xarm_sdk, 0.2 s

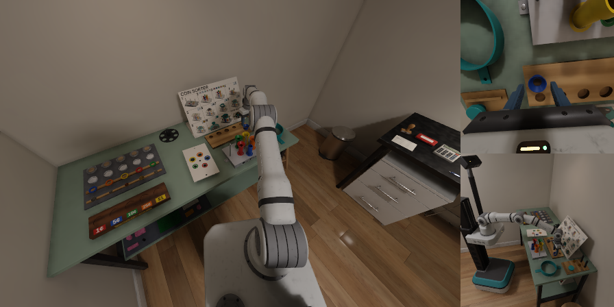R 806 -89 71, 0 0 -100, -40 92 0, 54. Base. Camera 0 139 748, 63 -9 -77, -14 -99 0
arm.set_servo_cartesian([806.1, -88.9, 70.9, -180.0, -0.2, -156.7])
arm.set_gripper_position(421)
base.move(0.0, 0.0, 0.0)

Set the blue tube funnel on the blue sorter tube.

arm.set_servo_cartesian([806.3, -88.8, 62.5, -180.0, -0.1, -156.7])
